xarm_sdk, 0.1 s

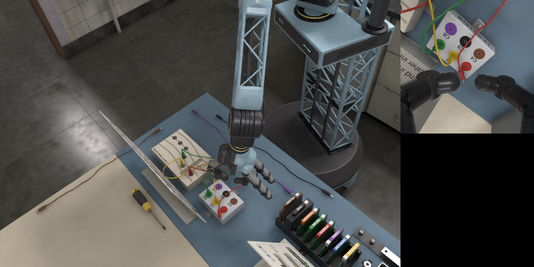R 636 487 154, 20 -5 -98, -81 56 -19, 17, tips 0 -21 158, 30 125 157, 0 19 160, -30 124 157. Base. Camera 817 1086 1157, -12 -63 -77, -93 34 -13
arm.set_servo_cartesian([636.1, 486.8, 154.3, -169.0, 4.2, -123.8])
arm.set_gripper_position(97)
arm.move_thumb(0.0, -21.4, 158.0)
arm.move_index(30.3, 124.8, 156.9)
arm.move_middle(0.0, 19.3, 160.2)
arm.move_ring(-30.3, 124.5, 157.2)
base.move(0.0, 0.0, 0.0)

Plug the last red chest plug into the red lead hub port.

arm.set_servo_cartesian([634.3, 480.2, 147.9, -175.1, 3.7, -131.2])
arm.set_gripper_position(96)
arm.move_thumb(0.0, -21.9, 159.0)
arm.move_middle(0.0, 19.2, 160.2)
arm.move_ring(-30.3, 124.4, 157.2)
